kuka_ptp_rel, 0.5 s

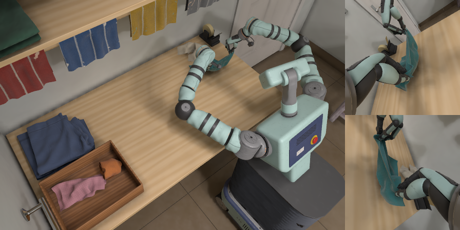R joints 107 65 -53 94 117 -94 44, 636 -144 924, -4 -5 -100, 78 63 -7, 0, tips 13 35 105, 18 42 105, 3 39 105. L joints 113 54 -60 90 117 -83 31, 622 29 918, 0 0 -100, -55 83 0, 0, tips 14 -35 105, 18 -44 106, 3 -40 105. Torso joints 64. Base. Camera -104 854 2052, 44 -35 -83, -61 -79 2

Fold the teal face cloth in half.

R: PTP_REL {A1 6.81, A2 -1.84, A3 -5.22, A4 3.32, A5 -5.85, A6 -2.61, A7 22.52}
L: PTP_REL {A1 2.06, A2 4.10, A3 -0.30, A4 0.05, A5 1.37, A6 -2.26, A7 4.87}
